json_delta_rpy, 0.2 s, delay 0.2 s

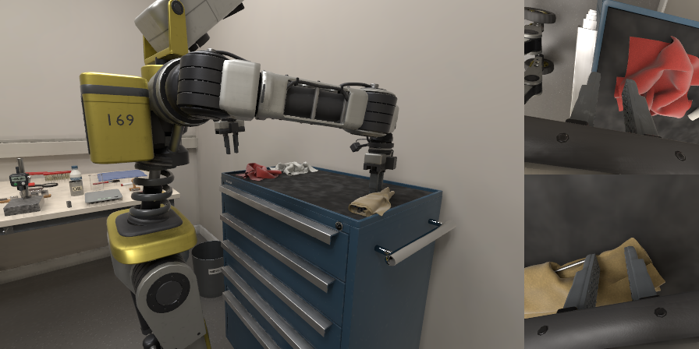R 576 -215 411, -3 0 -100, 97 23 -3, 29. L 351 283 506, 9 1 -100, 100 0 9, 25. Base. Camera -117 -626 614, 55 81 -20, 83 -56 0

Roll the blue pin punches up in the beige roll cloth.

{"right": {"position": {"x": -1.2, "y": 0.1, "z": 0.0}, "grip": 0.37}}
